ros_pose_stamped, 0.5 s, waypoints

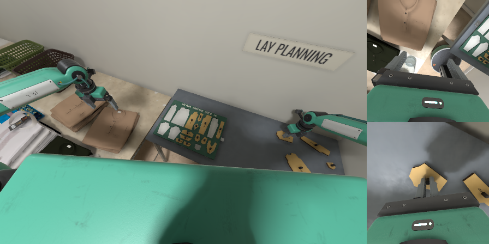R 504 -639 21, 0 0 -100, 16 -99 0, 11. L 486 437 250, 0 0 -100, 0 -100 0, 110. Base. Camera 123 4 748, 52 4 -86, 7 -100 0
right_pose: {position: {x: 0.5038, y: -0.6388, z: 0.0214}, orientation: {x: 0.997, y: 0.082, z: 0.002, w: 0.001}}
right_gripper: {position: 0.0108}
left_pose: {position: {x: 0.4855, y: 0.4371, z: 0.2499}, orientation: {x: 1.000, y: 0.000, z: 0.000, w: 0.000}}
left_gripper: {position: 0.1100}
base: {forward: 0.0000, left: 0.0000, turn_left: 0.000}

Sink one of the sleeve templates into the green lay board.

right_pose: {position: {x: 0.5034, y: -0.6346, z: 0.0467}, orientation: {x: 0.997, y: 0.076, z: 0.004, w: 0.000}}
right_gripper: {position: 0.0000}
left_pose: {position: {x: 0.4858, y: 0.4379, z: 0.2494}, orientation: {x: 1.000, y: 0.000, z: 0.000, w: 0.000}}
base: {forward: -0.0001, left: -0.0002, turn_left: 0.000}
